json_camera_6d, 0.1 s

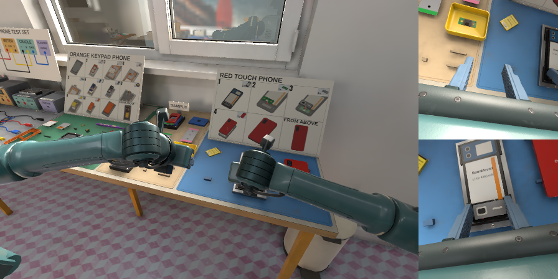R 120 118 555, 16 30 94, 96 17 -22, 53. L -79 57 543, 19 24 95, 96 16 -23, 50. Base. Head 17 35. Camera 1168, 0 -82 -57
{"right": {"position": [0.120, 0.118, 0.555], "rotation": [0.223, -0.939, 0.262, 0.961, 0.166, -0.221], "gripper": 0.053}, "left": {"position": [-0.079, 0.057, 0.543], "rotation": [0.211, -0.956, 0.203, 0.958, 0.161, -0.235], "gripper": 0.050}, "base": [0.000, 0.000, 0.000], "head": [0.299, 0.607]}

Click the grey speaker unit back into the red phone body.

{"right": {"position": [0.120, 0.123, 0.559], "rotation": [0.223, -0.939, 0.261, 0.961, 0.166, -0.221], "gripper": 0.043}, "left": {"position": [-0.079, 0.057, 0.543], "rotation": [0.211, -0.956, 0.203, 0.958, 0.161, -0.235], "gripper": 0.050}, "base": [0.000, 0.000, 0.000], "head": [0.298, 0.607]}
